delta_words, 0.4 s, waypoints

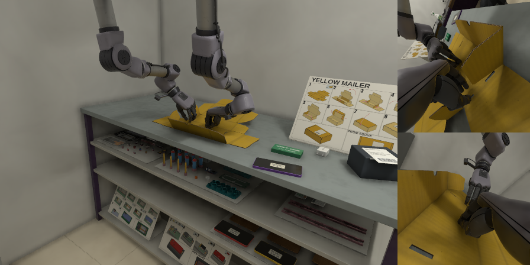R 64 391 1145, -24 93 29, -74 -37 57, 0, tips 14 51 119, 21 54 127, 5 52 125, -11 51 122, -29 52 110. L -39 378 1235, 24 91 33, -79 -2 61, 13, tips 15 -33 124, 22 -61 125, 5 -61 125, -11 -40 67, -27 -38 58. Base. Camera 406, 1 34 94, 100 -3 0

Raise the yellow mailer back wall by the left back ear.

R left 3 down 17 near 9 tipnear 1 tipright 1t504519489i498480491m500490496r500500500 L right 2 up 12 away 8 tipnear 13 tipleft 10 close 1t500500500i500501500m500500500r500500499l500500500 B500499500
